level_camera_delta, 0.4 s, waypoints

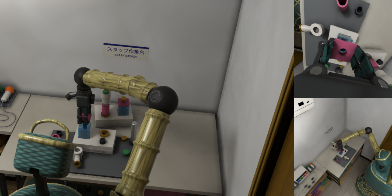R -205 1304 1606, 0 100 0, 7 0 100, 57. Camera 1481, 4 59 81, 100 -7 0

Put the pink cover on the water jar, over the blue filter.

R500527501500501501490
